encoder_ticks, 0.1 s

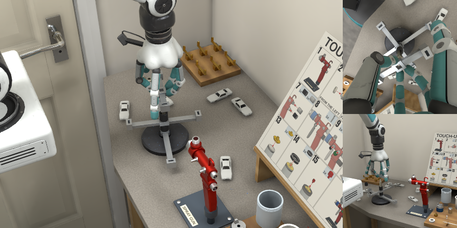R joints -2 11 129 0 40 18, 455 14 167, 0 0 -100, 96 -28 0, 20, tips 0 -18 146, 90 -29 145, 10 15 145, -10 15 146, -89 -29 145. Torso joints 759. Base. Camera 68 -989 1030, 28 70 -66, 91 -41 -4
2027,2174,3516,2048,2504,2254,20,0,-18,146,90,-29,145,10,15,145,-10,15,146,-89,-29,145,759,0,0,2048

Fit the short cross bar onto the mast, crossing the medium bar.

2027,2179,3515,2048,2499,2253,5,0,-9,141,91,-29,144,8,8,142,-7,7,142,-90,-29,145,759,0,0,2048
